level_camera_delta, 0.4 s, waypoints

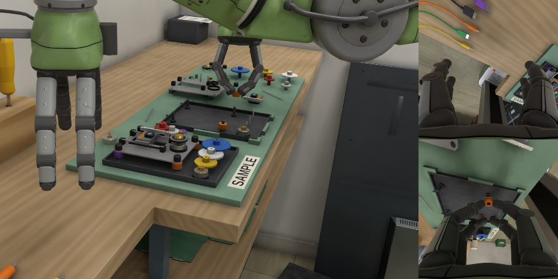R 72 299 955, -1 94 -33, 100 0 -4, 12, tips 18 -12 147, 18 15 147, -18 10 145, -18 -10 145. L -136 232 498, 0 100 0, -15 0 99, 126, tips 18 74 147, 18 -74 147, -18 -74 147, -18 74 147. Base. Camera 374, 2 40 92, 100 -6 0

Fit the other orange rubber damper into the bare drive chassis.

R499512484499510500488t500504499i500496499m500500500r500499500 L500501500 B500500500
